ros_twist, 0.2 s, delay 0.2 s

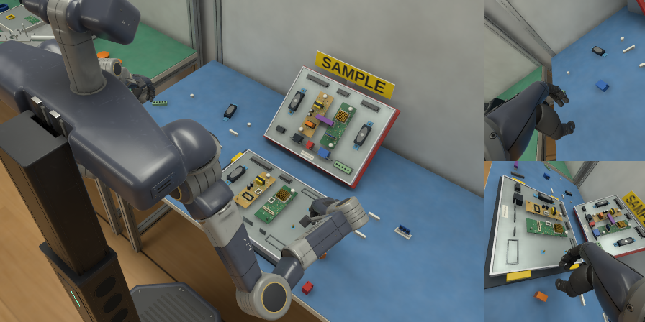R 415 -360 899, 1 0 -100, 61 80 0, 25, tips 15 27 125, 23 67 125, 6 67 125, -10 40 66, -21 39 60. L 419 397 952, 0 0 -100, -98 -21 0, 40, tips 15 -19 124, 24 -74 125, 7 -74 125, -10 -40 66, -21 -39 59. Base. Camera -307 -677 1978, 52 44 -73, 65 -76 1

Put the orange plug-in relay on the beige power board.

right_twist: {linear: {x: -0.022, y: -0.040, z: -0.087}, angular: {x: 0.00, y: 0.00, z: 0.00}}
right_gripper: {position: 0.025}
right_thumb: {thumb_x: 0.000, thumb_y: 0.000, thumb_z: 0.000}
right_index: {index_x: 0.000, index_y: 0.000, index_z: 0.000}
right_middle: {middle_x: 0.000, middle_y: 0.000, middle_z: 0.000}
right_ring: {ring_x: 0.000, ring_y: 0.000, ring_z: 0.000}
right_little: {little_x: 0.000, little_y: 0.000, little_z: 0.000}
left_twist: {linear: {x: 0.000, y: 0.000, z: 0.000}, angular: {x: 0.00, y: 0.00, z: 0.00}}
left_gripper: {position: 0.040}
left_thumb: {thumb_x: 0.000, thumb_y: 0.000, thumb_z: 0.000}
left_index: {index_x: 0.000, index_y: 0.000, index_z: 0.000}
left_middle: {middle_x: 0.000, middle_y: 0.000, middle_z: 0.000}
left_ring: {ring_x: 0.000, ring_y: 0.000, ring_z: 0.000}
left_little: {little_x: 0.000, little_y: 0.000, little_z: 0.000}
cmd_vel: {linear: {x: 0.000, y: 0.000}, angular: {z: 0.00}}
